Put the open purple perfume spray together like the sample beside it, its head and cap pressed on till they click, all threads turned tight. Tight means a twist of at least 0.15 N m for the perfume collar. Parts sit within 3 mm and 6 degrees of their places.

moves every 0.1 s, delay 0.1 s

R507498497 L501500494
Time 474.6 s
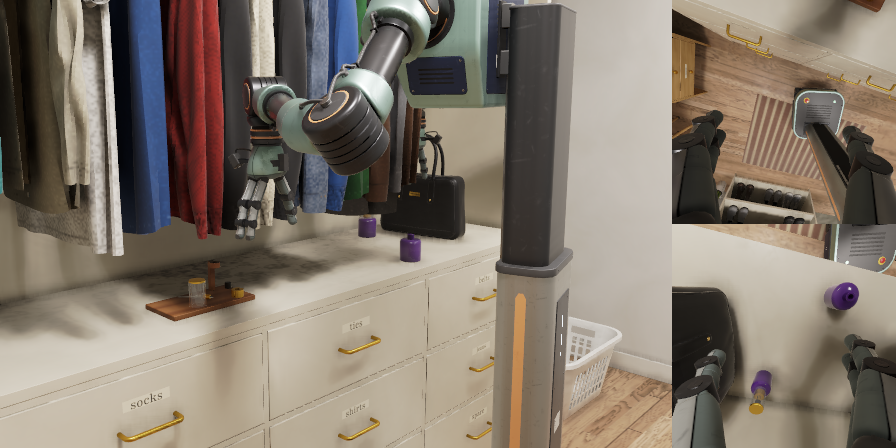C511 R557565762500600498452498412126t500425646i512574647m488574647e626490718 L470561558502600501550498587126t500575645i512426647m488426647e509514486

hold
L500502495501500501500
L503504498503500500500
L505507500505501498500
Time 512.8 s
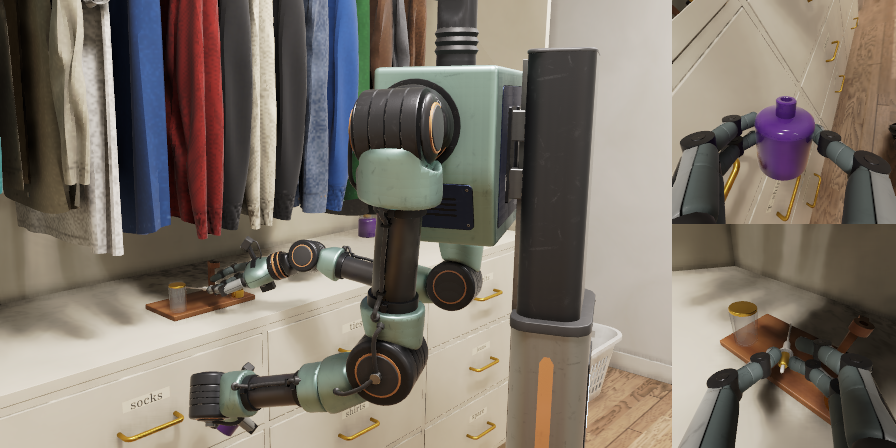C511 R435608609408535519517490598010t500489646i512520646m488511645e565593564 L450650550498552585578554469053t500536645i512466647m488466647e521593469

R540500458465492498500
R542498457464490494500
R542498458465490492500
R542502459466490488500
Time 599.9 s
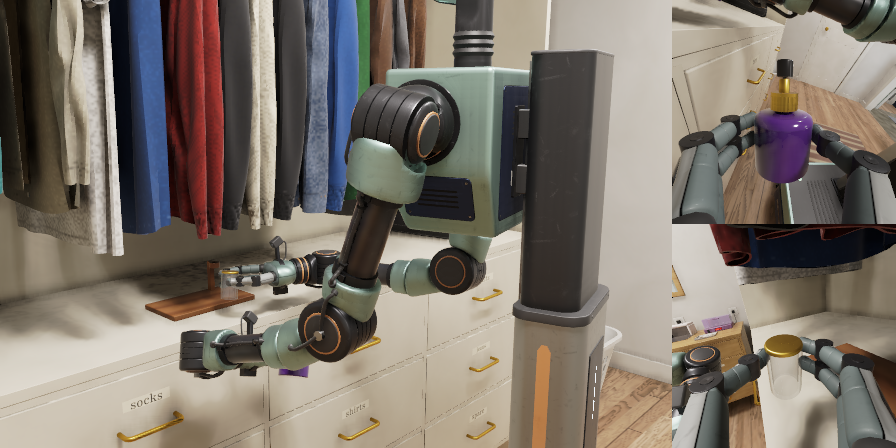C511 R448599596412498453454513588027t500478644i512521646m488522646e569592582 L476633578561527574579478443053t500534645i512464647m488464646e505590494

R553487483494500500500 L487484504517479501500
R545485485497498497500 L490487503514482501500
R536487488500497494500 L493491503510486501500
R523495491501497493500 L496494502506492501500
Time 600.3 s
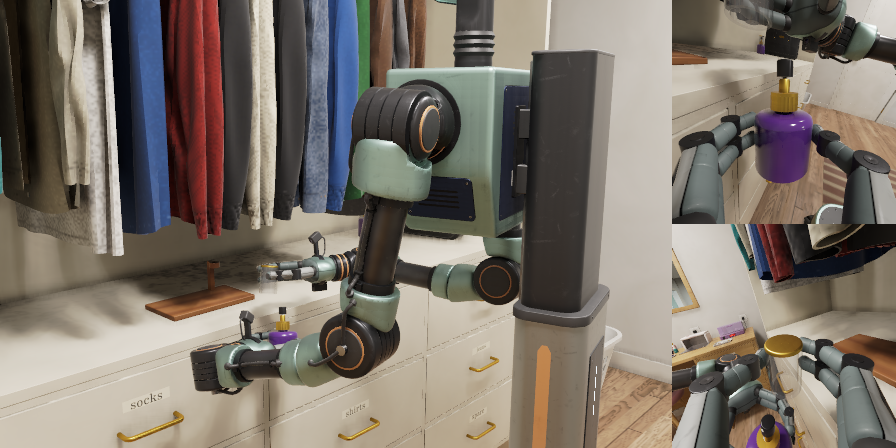C511 R468594591412499452453520586027t500478644i512521646m488522646e588593575 L471627580540512591592489461053t500534645i512464647m488464646e512592487

R512506493501498493500 L498498500503496500500
R506515493501499494500 L499499499
R502519493
R501521493
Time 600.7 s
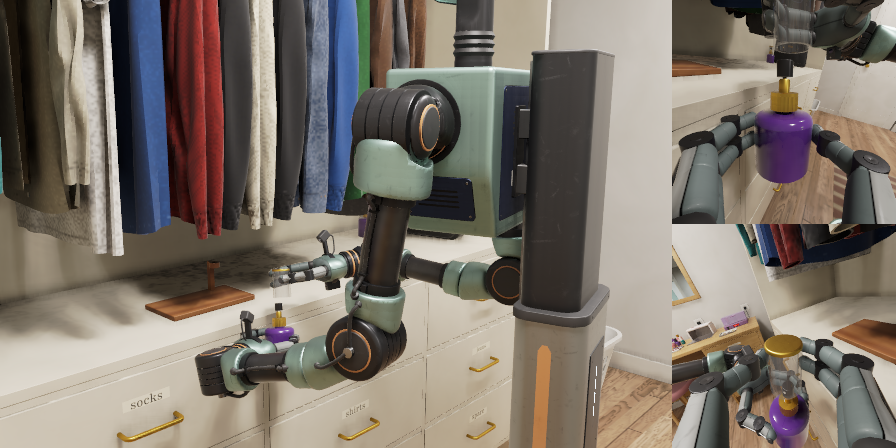C511 R471598588413507451453522586027t500478644i512521646m488522646e590592573 L470626580536510593593490464053t500534645i512464647m488464646e514592486

R501520494
R501516495
R501508497
hold
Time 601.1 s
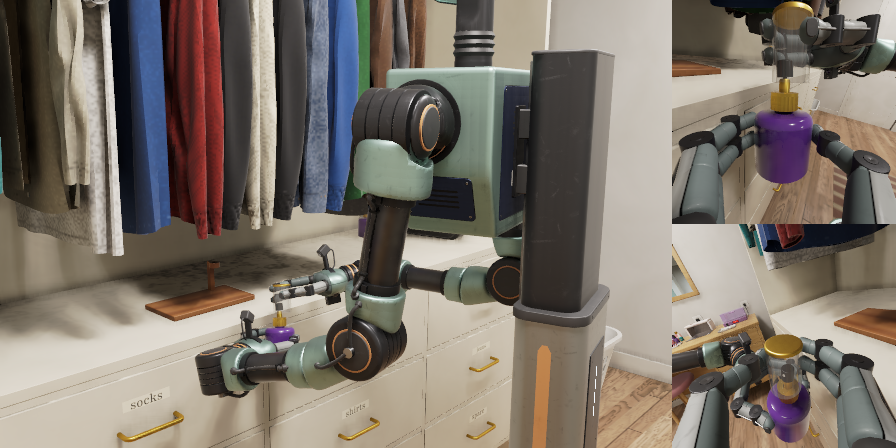C511 R471604587413507451453522586027t500478644i512521646m488522646e590592573 L471626580537510593593490464053t500534645i512464647m488465646e514592486

hold
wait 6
R500501498 L500501499
hold
hold
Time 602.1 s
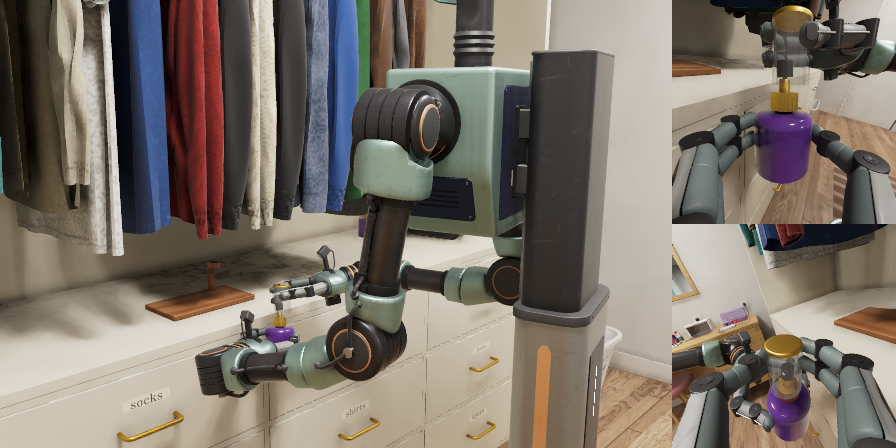C511 R471605587413507451453522586027t500478644i512521646m488522646e590592573 L471626580537510593593490464053t500534645i512464647m488465646e514592486

Rt500533484i500472488m500470487
hold
R501500499
R502501500499500502500
R503501501497501504500
R502502501
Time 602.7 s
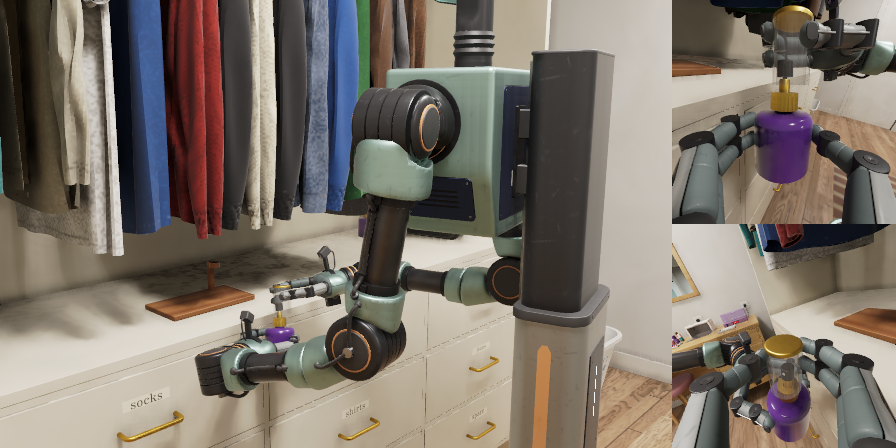C511 R472605588413504451453523585027t500478644i512521645m488522646e591592573 L470626580537510593593490464053t500534645i512464647m488465646e514592487

hold
hold
R501500498 L500500498
hold
hold
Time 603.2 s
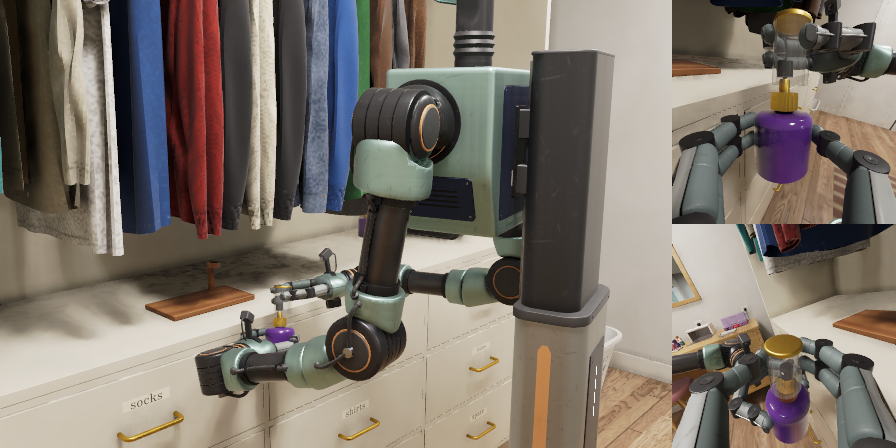C511 R472605588413503452453523585027t500478644i512521645m488522646e591592573 L470626580537510593593490464053t500534645i512464647m488465646e514592486

R497501497
R494502496
R495502496
R498501497
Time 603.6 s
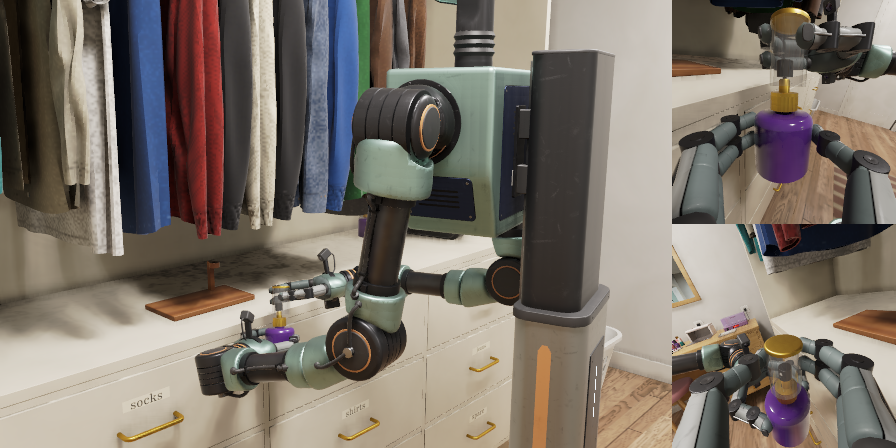C511 R470605587413502452453523585027t500478644i512521645m488522646e589592573 L470626580537510593593490464053t500534645i512464647m488465646e513592486

hold
hold
hold
R501504497
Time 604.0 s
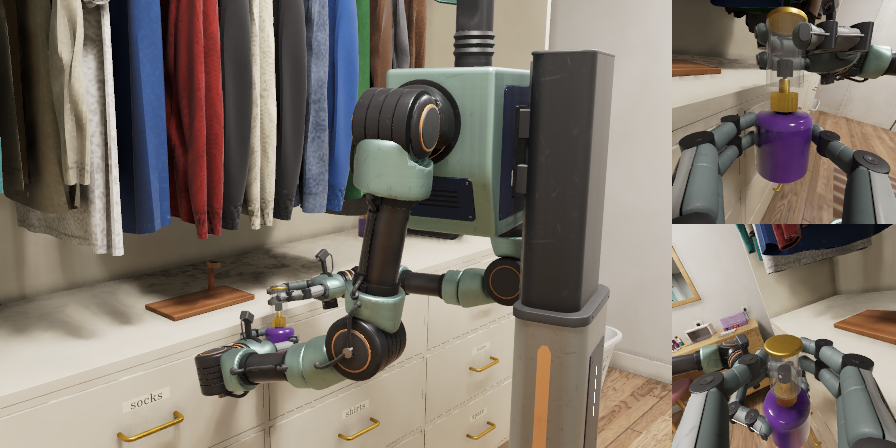C511 R470605587413503451453523585027t500478644i512521645m488522646e589592573 L470626580537510593593490464053t500534645i512464647m488465646e513592486

R500509497
R500511496
R500511496
R501507496
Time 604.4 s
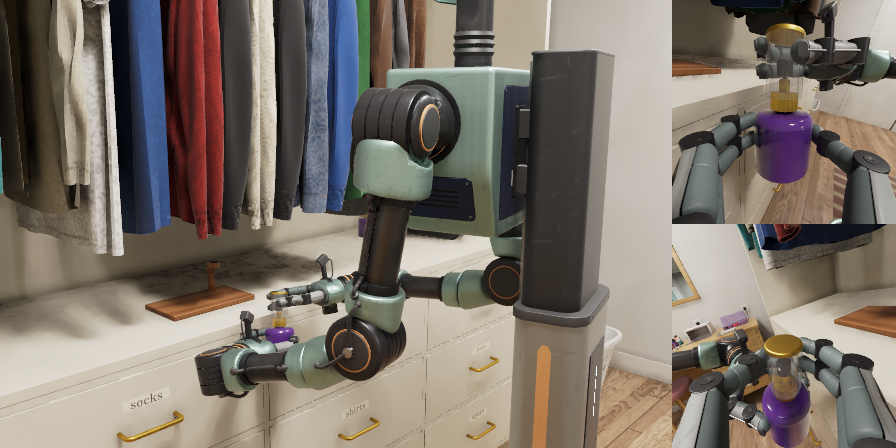C511 R470609586413503451453523585027t500478644i512521645m488522646e589592572 L470626580537510593593490464053t500534645i512464647m488464646e513592486

hold
hold
hold
R500504498
R500508497
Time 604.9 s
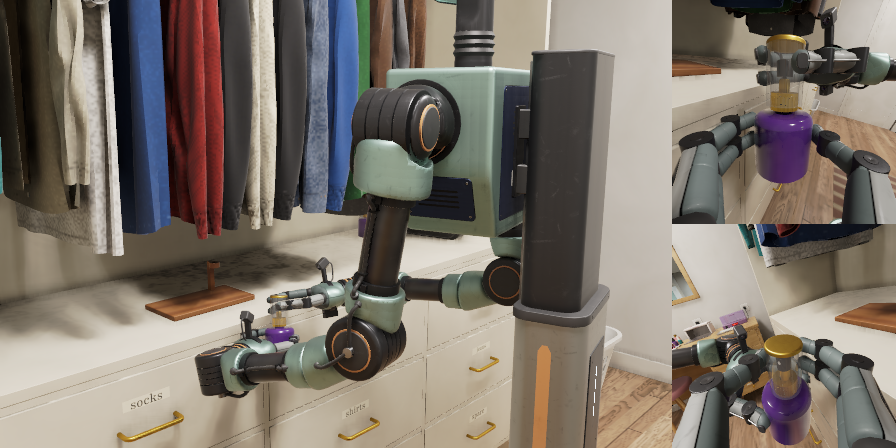C511 R470610586413503451453523585027t500478644i512521645m488522646e588592572 L470626580537510593593490464053t500534645i512464647m488464646e514592486

R501510496
R501510496
R501512495
R501514495
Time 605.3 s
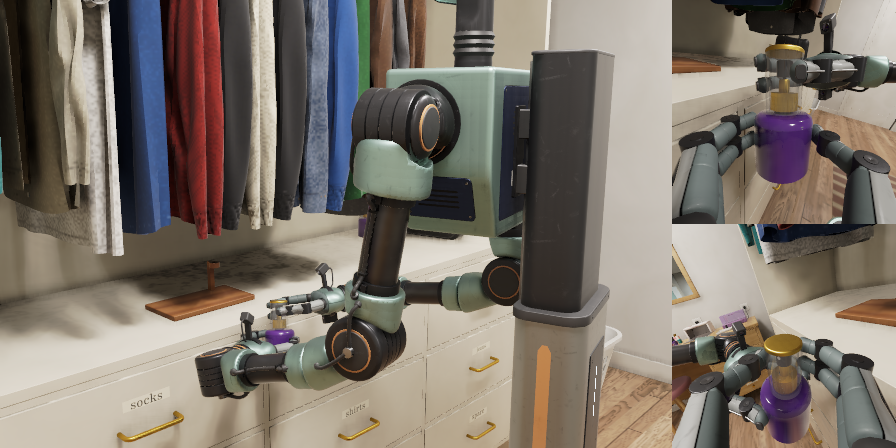C511 R470613585413502452453523585027t500478644i512521646m488522646e588592572 L471627580537511592593490464053t500534645i512464647m488464646e513592486

R502516495
R502518495
R502519494t500534482m500472488
R503520494
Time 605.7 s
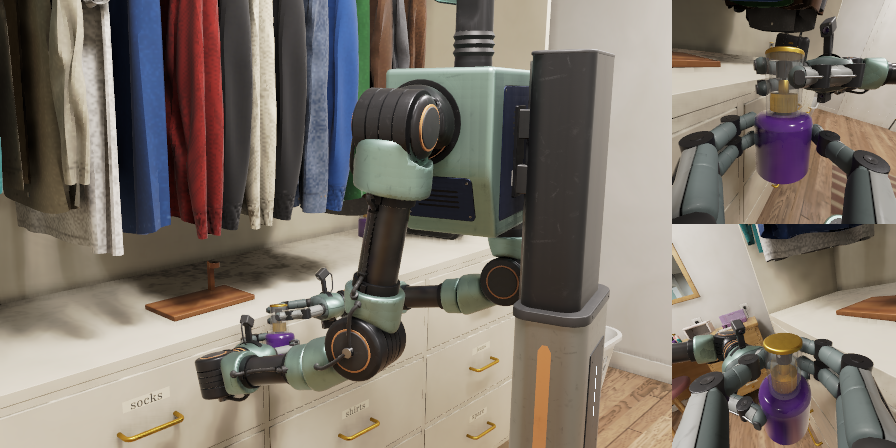C511 R469616584412501452453523585024t500478644i512519645m488520645e587592572 L471629579537511592593489465053t500534645i512464647m488465646e514592486

R504517495
hold
R504514496
hold
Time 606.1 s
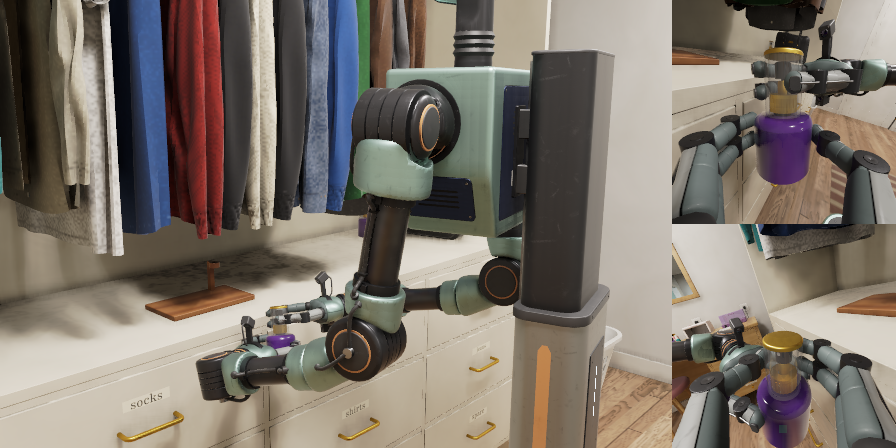C511 R469617584412500452453523585024t500478644i512519645m488519645e587592572 L471629579537512592593489465053t500534645i512464647m488465646e514592486

hold
R505509498
R505503499
R504499500
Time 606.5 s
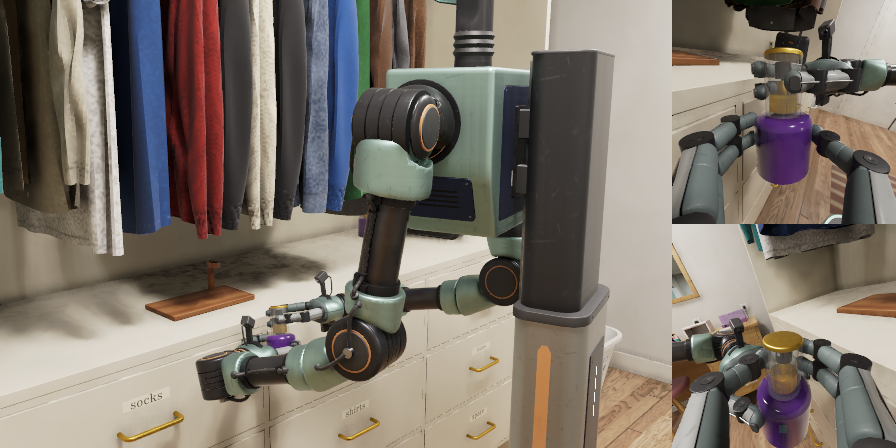C511 R469616584412501452453523585024t500478644i512519645m488519645e587592572 L471628580537511592593489464053t500535645i512464647m488465646e514592486

R503497500
R503495501
R503494501
R503496500
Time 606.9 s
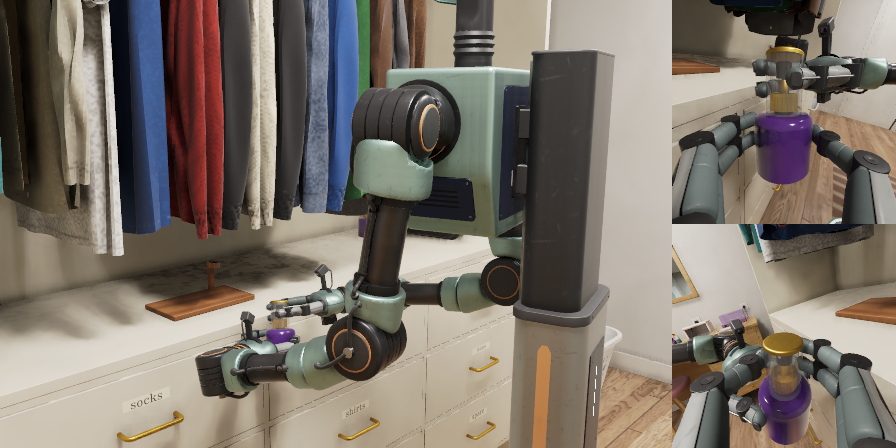C511 R469613585412502452453523585024t500478643i512519645m488520645e588592572 L471626580537510592593490464053t500535645i512464647m488465646e514592487

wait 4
Rt500517493i500487495m500486495
R503500499t500501500i500499500m500499500
Rt500499500i500501500m500501500
R504500500t500497500i500502500m500502500
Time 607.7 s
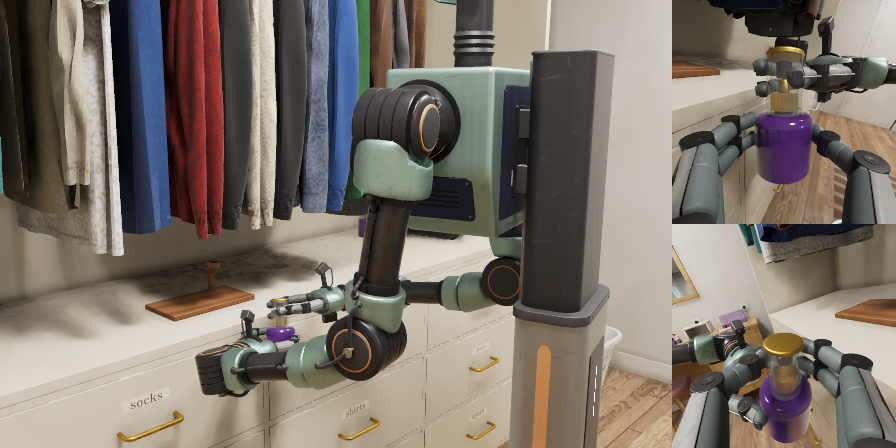C511 R470612585412502452453523585027t500477644i512521646m488522646e588592572 L471626581537510593593491464053t500535645i512464647m488465646e514592487

R510500503t500497500i500502500m500502500
R517500507t500492500i500509500m500508500
R524500510t500487501i500512500m500512500
R525499511i500512500 L500501497500499500500
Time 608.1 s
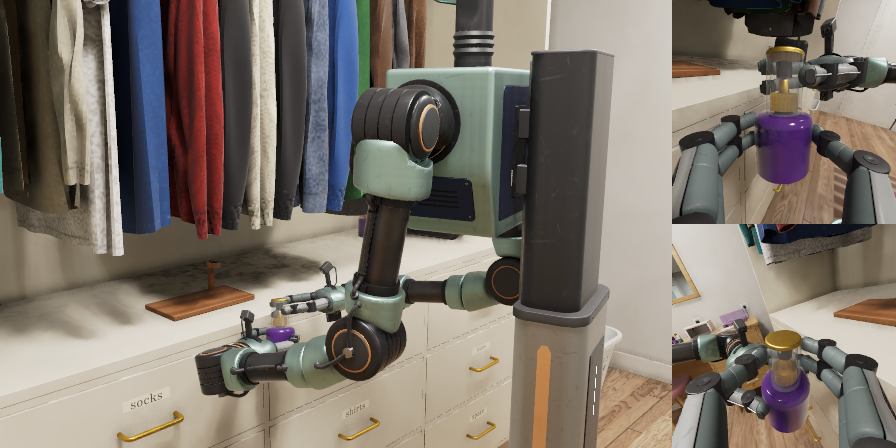C511 R474612588413503451453523585039t500471644i512527646m488528647e594592575 L470626580537510593593491464053t500535645i512464647m488465646e513592487

R522499509t500495501i500506500m500506500 L496498493502495501500
R516498506m500501500 L491494487504489502500
R513498503 L484489480507482503500
R512497501 L480485474509477504500
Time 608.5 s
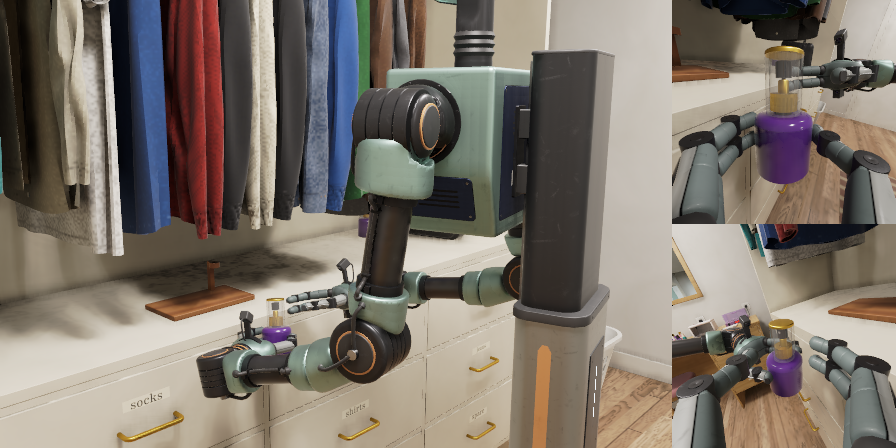C511 R482612592413503451453523585055t500463645i512536646m488535647e601591579 L467624577526507596596494474053t500535645i512464647m488465646e518593480

R513497501 L477482470510473505500
R514497501 L475480469510471505500
R514497502 L474479469510469505500
R514498502 L474479469509469504500
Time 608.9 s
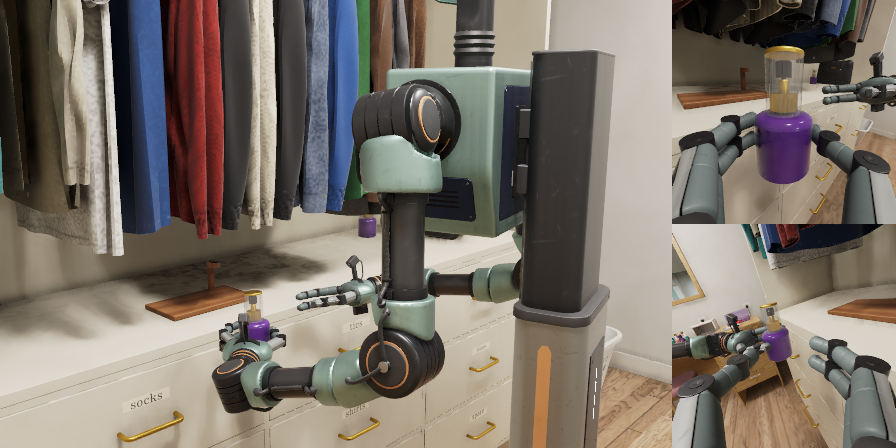C511 R488610593413503451453523585054t500464645i512536646m488535647e607590581 L457616566488494599599502512053t500535645i512464647m488465646e530592467

R513497502 L475480471507471503500
R512497501 L477481474505473502500
R508498500 L483486480504480502500
R505499500 L489491486503487501500
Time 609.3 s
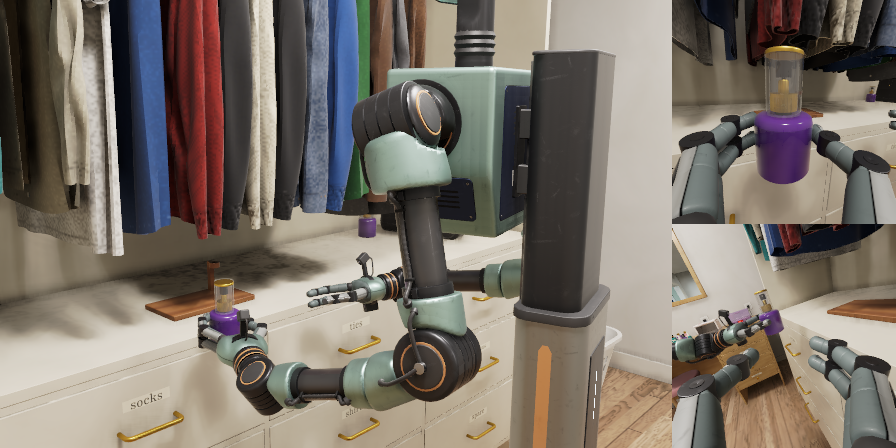C511 R493609594413503451453523585054t500464645i512536646m488535647e612588583 L446607554451485586587503549053t500535645i512464647m488465646e539589463

R503500499 L494495492501493500500
L498499497500497500500
hold
hold
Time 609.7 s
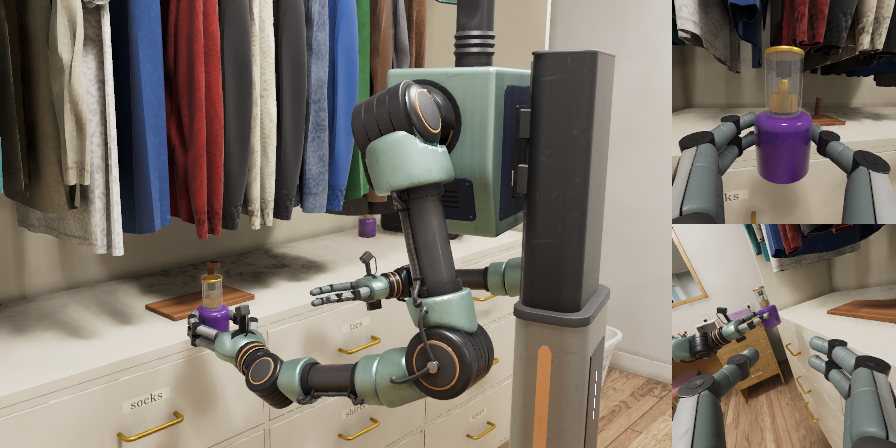C511 R494608595413503452453523585054t500464645i512536646m488535647e613588584 L444606552444484581582503557053t500535645i512464647m488465646e541589464

hold
B499497500
B498491499
B497483498
B495476497
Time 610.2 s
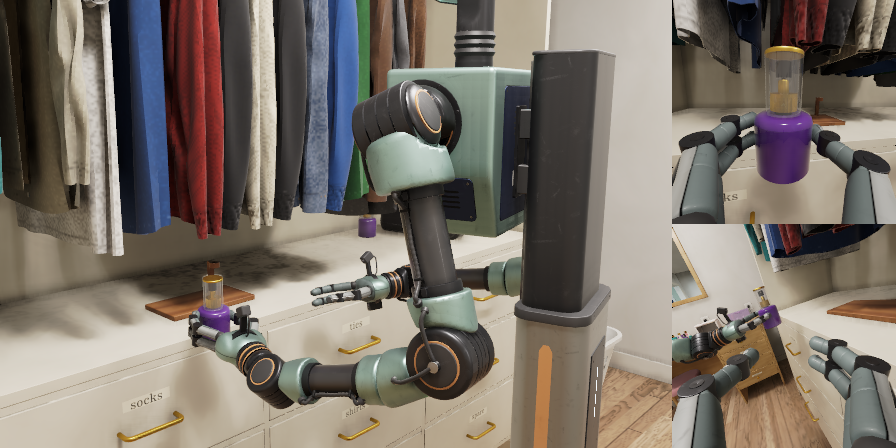C511 R495608596413503452453523585054t500464645i512536646m488535647e616588586 L445606553444484581582503557053t500535645i512464647m488465646e543589466

R502501501 B494470496
B492464495
B491458494
B490453494
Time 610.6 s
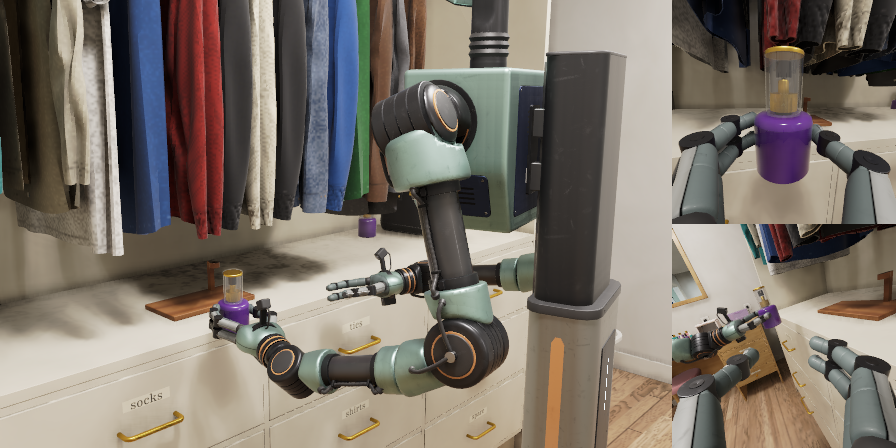C511 R506609607412503453455523586054t500464645i512536646m488535647e627588597 L455606565445484582583503556053t500535645i512464647m488465646e553589477

B489447493
B488443493
B487438492
B486434492
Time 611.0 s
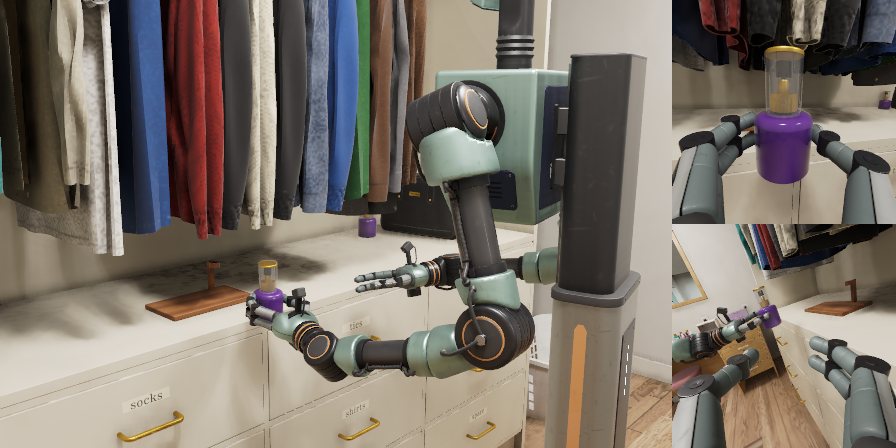C511 R523608625411503454456523587054t500464645i512536646m488535647e645588613 L471606584447484583584503554053t500535645i512464647m488465646e568589495

B486432491
B485430491
B484426490
B484425490
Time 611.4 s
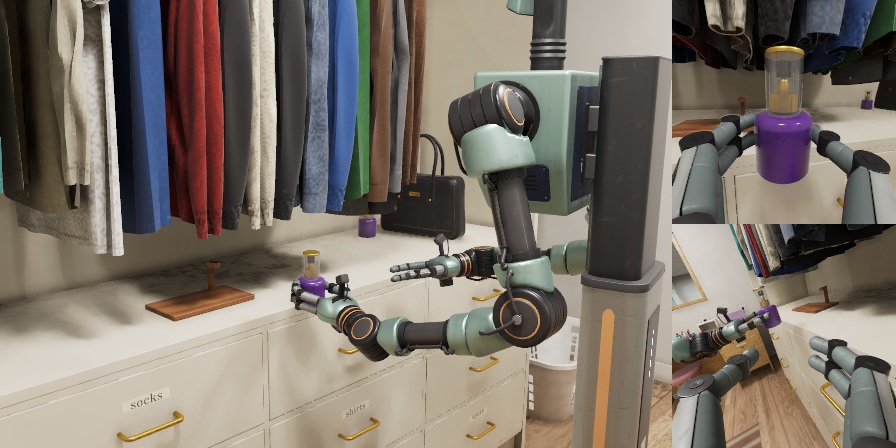C511 R545608648410503457459523588054t500464645i512536646m488535647e667588633 L493606608449484585585503552053t500535645i512464647m488465646e588589517

B485426490
B484424490
B484427491
B484428491
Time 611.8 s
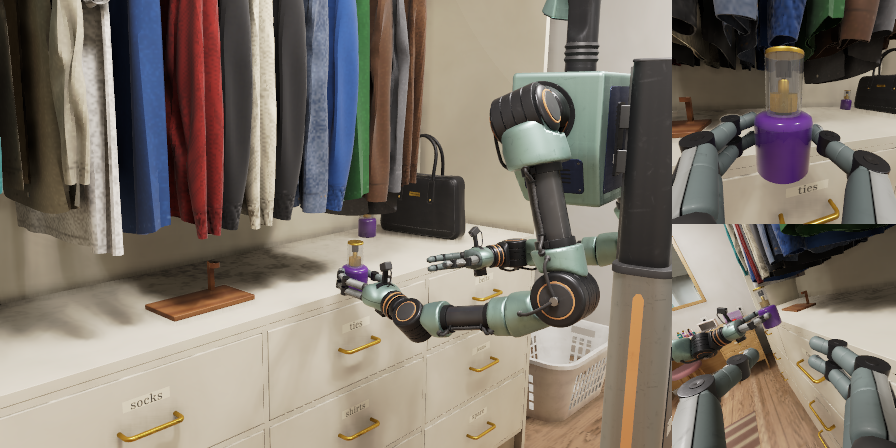C511 R571609672409503459461523589054t500464645i512536646m488535647e692588653 L517606634452484586587503549053t500535645i512464647m488465646e609589540

B485430491
B486433491
L500501498 B486435492
B486439492
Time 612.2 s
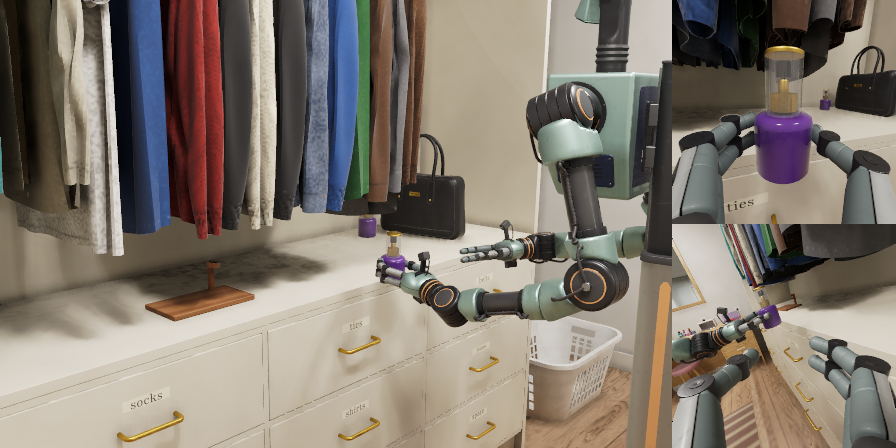C511 R595608693408503462463523590054t500464645i512536646m488535647e715588671 L540605656454484587588503547053t500535645i512464647m488465646e629589560

B487444492
B488448492
B489454493
B490460495
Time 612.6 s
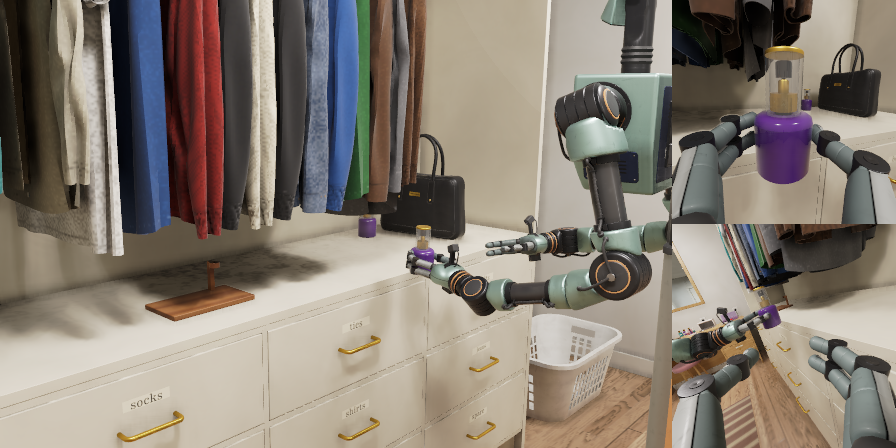C511 R615608710407503464465523591054t500464645i512536646m488535647e733588685 L559605674456484588589503545053t500535645i512464647m488465646e645589576

B492466496
B494473497
B497479497
B498486498
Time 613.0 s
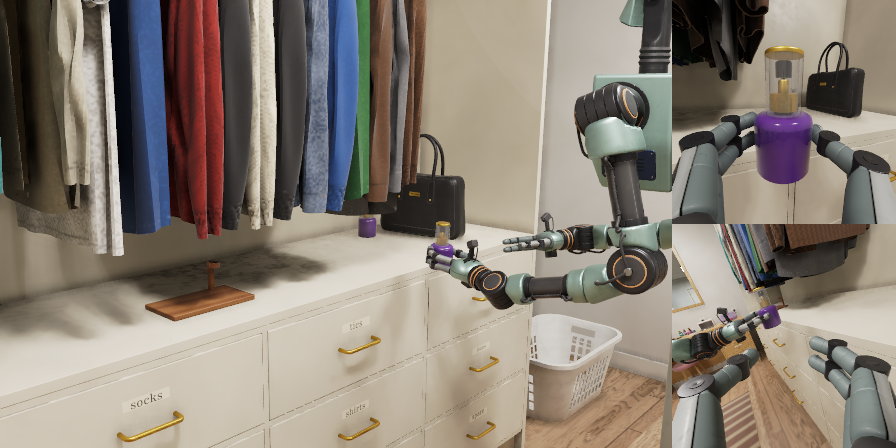C511 R627608719406502465466523591054t500464645i512536646m488535647e743588693 L571605684457484589590503544053t500535645i512464647m488465646e654590585

B500492500
hold
hold
hold
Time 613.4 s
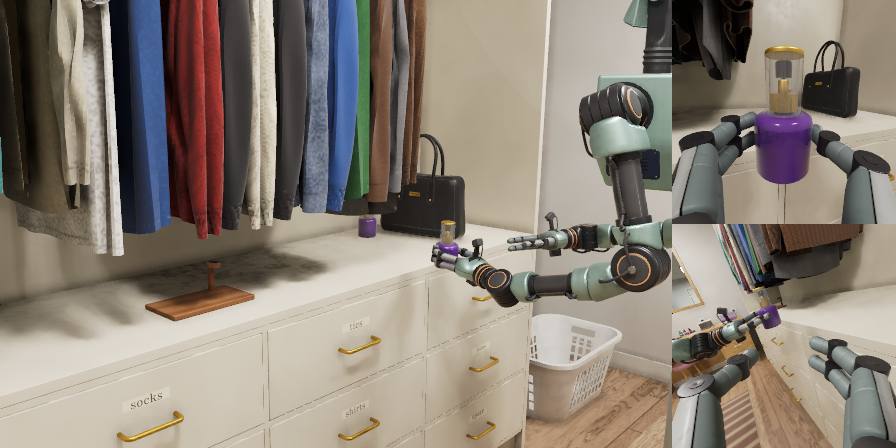C511 R629608721406503465466523591054t500464645i512536646m488535647e744588694 L573605686457484589590503544053t500535645i512464647m488465646e656590586

hold
hold
L497500509
L491501519499500500500
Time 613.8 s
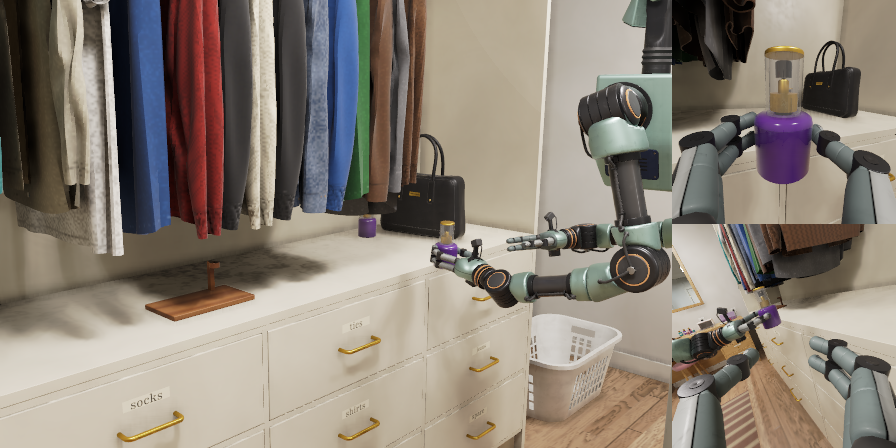C511 R628608721406503465466523591054t500464645i512536646m488535647e744588694 L572606686457484589590503544053t500535645i512464647m488465646e655590587

L485501530498500499500
L482502536
L480501539498500499500
L481502539498500499500
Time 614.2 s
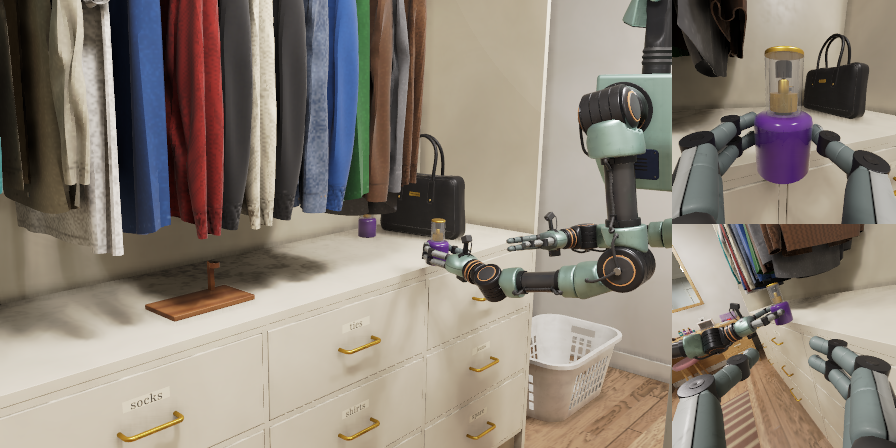C511 R628608721406503465467523591054t500464645i512536646m488535647e744588694 L566606699457486589590503544053t500535645i512464647m488465646e649593601

L482501537498500499500
L484502534498500499500
L487504527498500500500
L491507518
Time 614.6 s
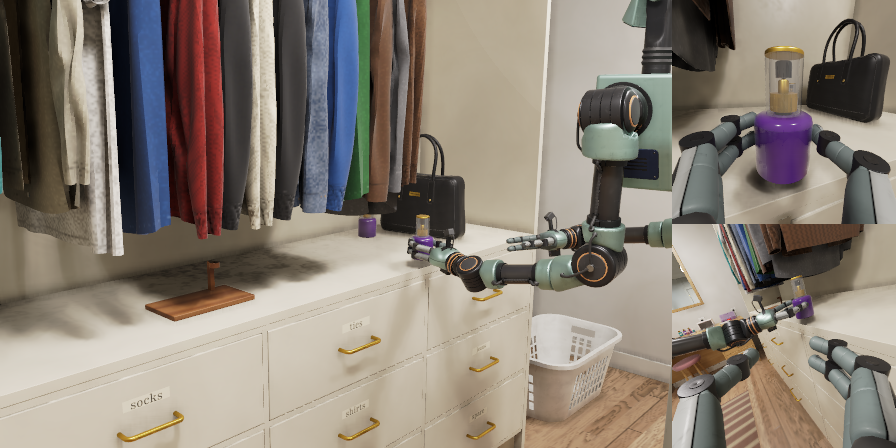C511 R628608721406503465467523591054t500464645i512536646m488535647e744588694 L558607715457489589590503544053t500535645i512464647m488465646e641593613

L494507512
L496508508
L499508503
L500507500
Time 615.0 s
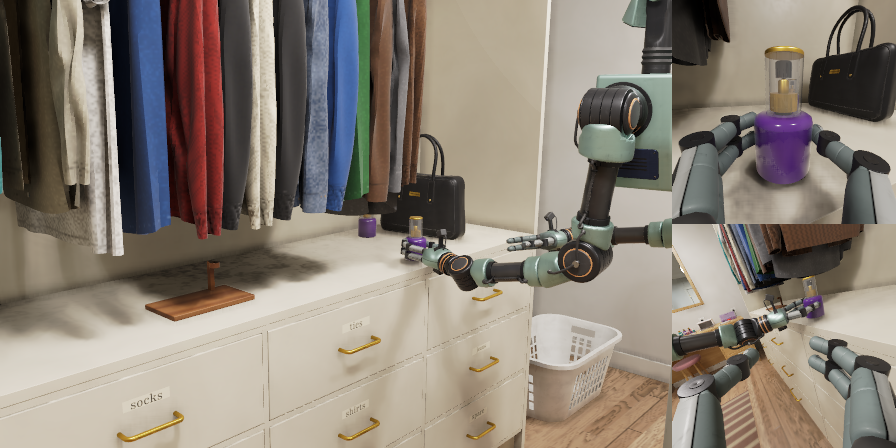C511 R628608721406503465466523591054t500464645i512536646m488535647e744588694 L555610720456490589590504544053t500535645i512464647m488465646e638592617

hold
hold
hold
L501501499t500479495i500518497m500517497
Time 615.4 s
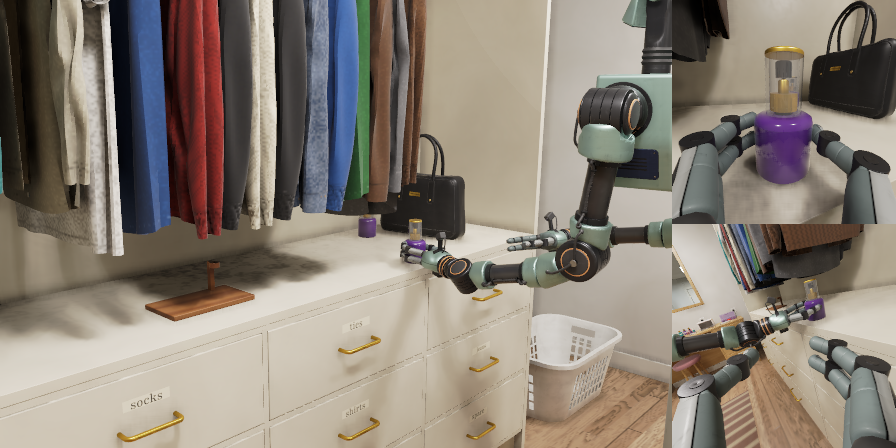C511 R629608721406503465466523591054t500464645i512536646m488535647e744588694 L555611719456490589590504544053t500535645i512464647m488465646e637592617

Lt500501500i500501500m500501500
L501501498t500501500i500499500m500499500
Lt500502500i500497500m500497500
L501501498t500502500i500496500m500496500
L502501497t500508500i500492500m500492500
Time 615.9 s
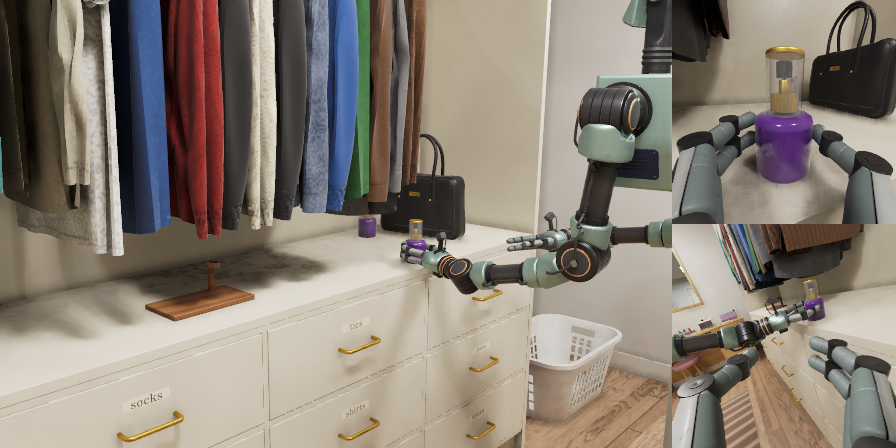C511 R629608721406503465466523591054t500464645i512536646m488535647e744588694 L556611719457490589590504544059t500538645i512461647m488462646e638592617

L504501491t500517500i500485500m500485500
L507502484t500515500
L511502477t500509500i500492499
L513502473
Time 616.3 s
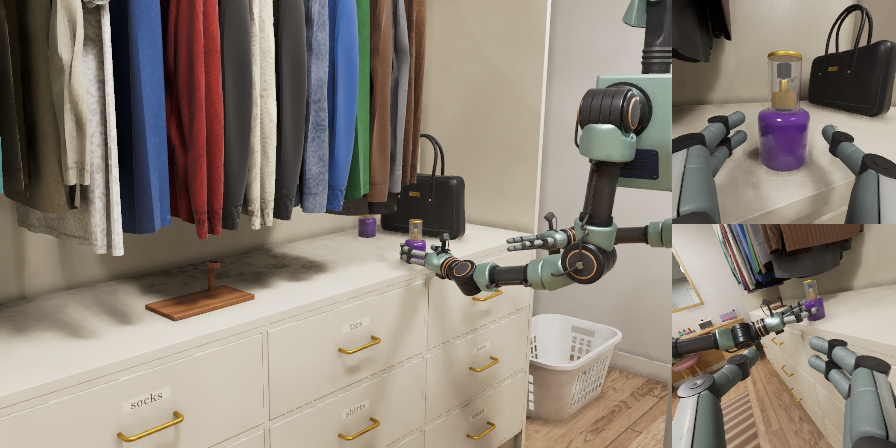C511 R628608721406503465466523591054t500464645i512536646m488535647e744588694 L558611714457490589590504544088t500553645i512448647m488448646e641593612

L514503471
L514503472
L512502476
L509502480
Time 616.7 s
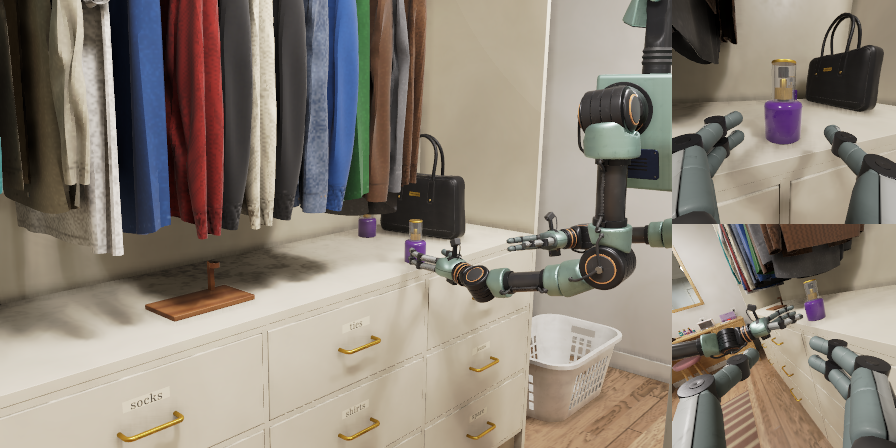C511 R629608721406503465466523591054t500464645i512536646m488535647e744588694 L564612702456490589590504544089t500554645i512447646m488447646e647593602

L506501488
hold
hold
hold
hold
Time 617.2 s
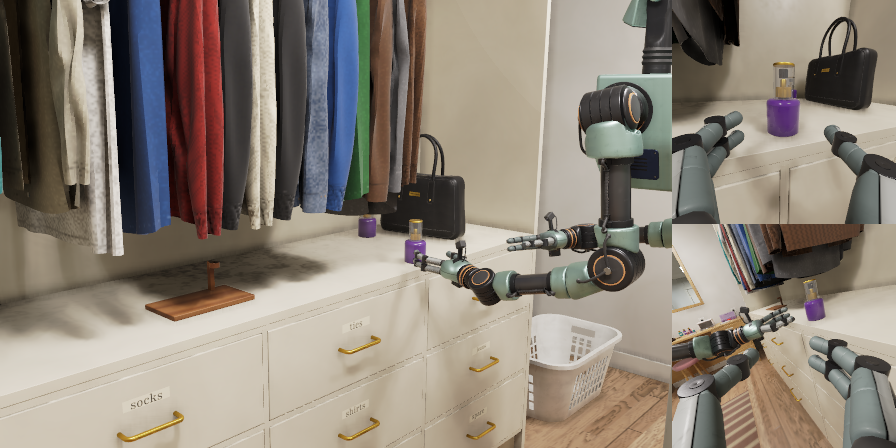C511 R629608721406503465466523591054t500464645i512536646m488535647e744588694 L565612700456490589590504544089t500554645i512447646m488447646e649593600

L500501499
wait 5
L501502500
hold
hold
hold
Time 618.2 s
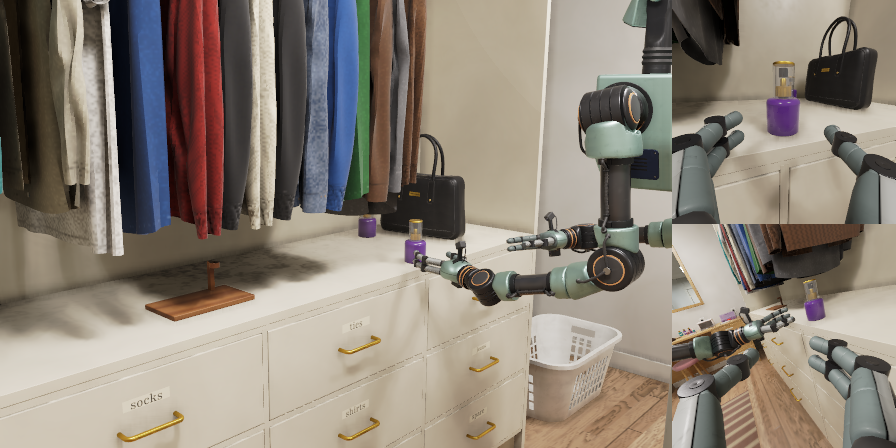C511 R629608721406503465466523591054t500464645i512536646m488535647e744588694 L565612700457490589590504544089t500554645i512447646m488447646e649593600

hold
hold
hold
hold
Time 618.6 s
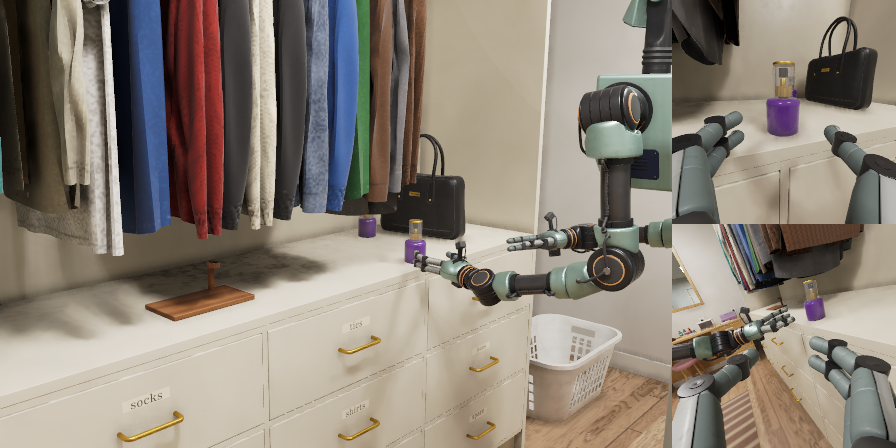C511 R629608721406503465466523591054t500464645i512536646m488535647e744588694 L565612700457490589590504544089t500554645i512447646m488447646e649593600

hold
hold
hold
hold
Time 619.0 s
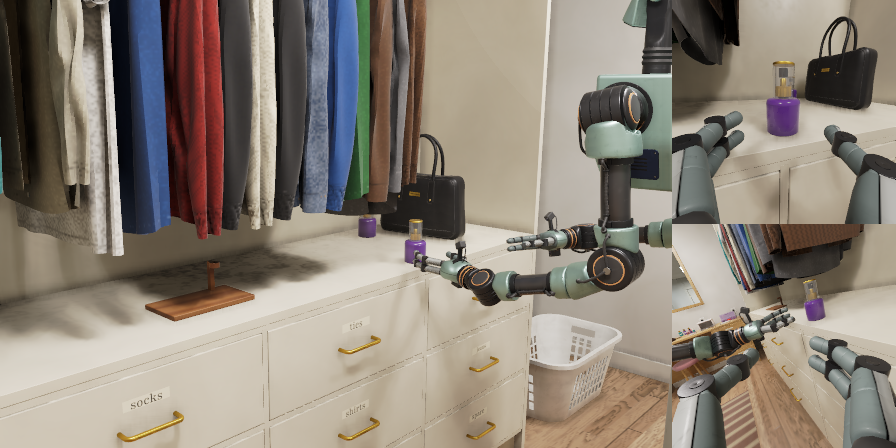C511 R629608721406503465466523591054t500464645i512536646m488535647e744588694 L565612700457490589590504544089t500554645i512447646m488447646e649593600

done
